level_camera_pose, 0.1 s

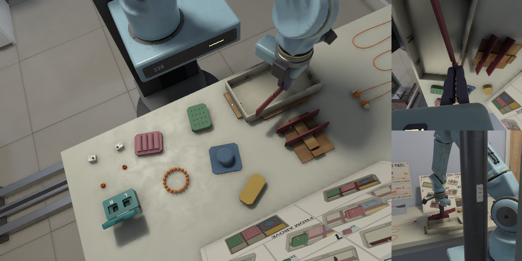R 122 560 381, -4 100 -3, 71 0 -71, 2. Base. Camera 1419, -12 89 44, 99 13 0
R530640345496600497571500429002 B500500500

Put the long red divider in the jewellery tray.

R529642349495600497549500413000
